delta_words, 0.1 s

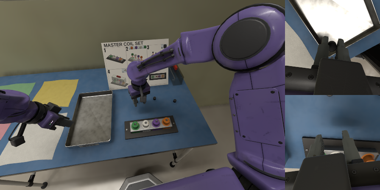R -16 505 373, 0 100 -1, 92 0 39, 39. L -317 449 228, 17 95 26, 84 0 -54, 18. Base. Head -12 50. Camera 603, 0 77 64, 100 0 0

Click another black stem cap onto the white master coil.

R left 16 down 16 away 48 cw 3 L right 0 tipaway 0 close 18 B500500500
